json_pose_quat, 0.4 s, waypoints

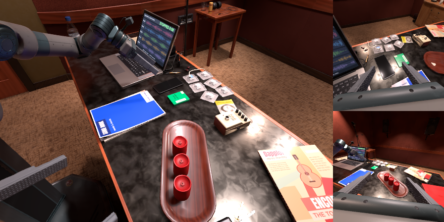R 563 -75 271, 40 86 -30, 89 -44 -8, 128. L 486 537 133, 68 20 -71, 41 -90 14, 98. Camera 730 -153 560, -19 69 -70, 97 24 -2
{"right": {"position": [0.563, -0.075, 0.271], "rotation": [0.339, -0.699, -0.404, -0.483], "gripper": 0.128}, "left": {"position": [0.486, 0.537, 0.133], "rotation": [0.015, -0.897, -0.223, -0.381], "gripper": 0.098}}

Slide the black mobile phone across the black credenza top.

{"right": {"position": [0.564, -0.075, 0.271], "rotation": [0.340, -0.698, -0.404, -0.484]}, "left": {"position": [0.513, 0.553, 0.096], "rotation": [0.104, -0.888, -0.381, -0.237]}}
